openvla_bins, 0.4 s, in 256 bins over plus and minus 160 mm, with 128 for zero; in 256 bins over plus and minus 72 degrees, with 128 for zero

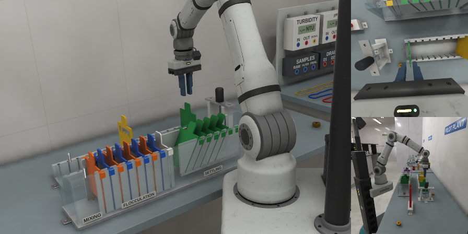R 39 -91 1468, 7 94 34, -83 24 -49, 17. Base. Camera 1422, -7 -94 -35

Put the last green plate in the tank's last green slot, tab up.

130 147 134 128 128 128 40 128 128 128
